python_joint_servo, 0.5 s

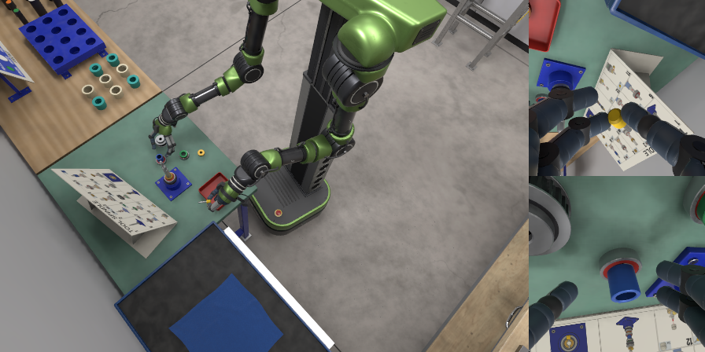R joints 8 3 73 -18 -33 -103, 594 -247 891, 43 38 -82, -52 85 12, 65, tips 0 -41 145, 12 40 147, -12 40 147. L joints -4 -14 126 -18 -52 -126, 525 182 1131, 51 -27 -82, 75 61 26, 12, tips 0 12 146, 12 -24 147, -12 -11 147. Torso joints 832. Base. Camera 592 595 2257, -23 -33 -92, -86 51 3
right.servo_j([0.132, 0.056, 1.272, -0.311, -0.569, -1.798])
right.gripper.move(0.065)
right.move_thumb(0.000, -0.041, 0.145)
right.move_index(0.012, 0.040, 0.147)
right.move_middle(-0.012, 0.040, 0.147)
left.servo_j([-0.075, -0.243, 2.202, -0.317, -0.906, -2.194])
left.gripper.move(0.012)
left.move_thumb(0.000, 0.012, 0.146)
left.move_index(0.012, -0.024, 0.147)
left.move_middle(-0.012, -0.011, 0.147)
torso.move(0.832)
base.move(0.000, 0.000, 0.000)

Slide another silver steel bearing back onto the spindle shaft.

right.servo_j([0.064, 0.168, 1.032, -0.491, -0.478, -1.564])
left.servo_j([-0.075, -0.244, 2.203, -0.317, -0.906, -2.194])
left.gripper.move(0.000)
left.move_thumb(0.000, 0.004, 0.143)
left.move_middle(-0.012, 0.001, 0.143)
